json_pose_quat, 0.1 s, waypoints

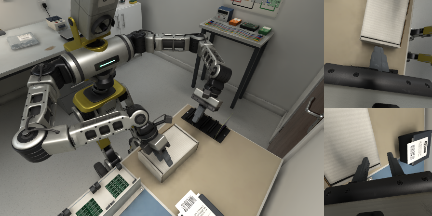R 537 -71 106, 50 13 -86, 87 -2 50, 44. L 507 142 139, -1 -50 -87, -100 2 0, 0. Base. Camera 748 -314 707, -48 50 -72, 70 71 3
{"right": {"position": [0.537, -0.071, 0.106], "rotation": [0.138, 0.676, 0.687, 0.228], "gripper": 0.044}, "left": {"position": [0.507, 0.142, 0.139], "rotation": [0.186, 0.677, -0.689, 0.182], "gripper": 0.000}, "base": [0.000, 0.000, 0.000]}

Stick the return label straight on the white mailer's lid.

{"right": {"position": [0.614, -0.100, 0.109], "rotation": [0.274, 0.664, 0.638, 0.278], "gripper": 0.036}, "left": {"position": [0.507, 0.142, 0.138], "rotation": [0.185, 0.678, -0.688, 0.182]}}
